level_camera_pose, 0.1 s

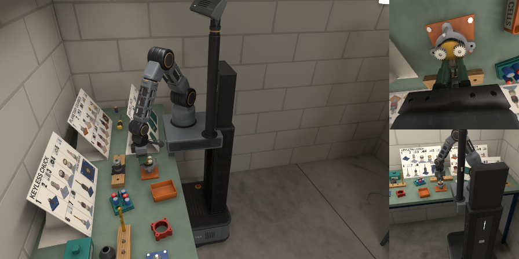R -252 824 1011, 0 100 0, 20 0 -98, 16. Base. Camera 915, 1 54 84, 100 -1 0
R437706503500600500520500402016 B500500500

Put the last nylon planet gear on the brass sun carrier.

R437706503500600500520500402031
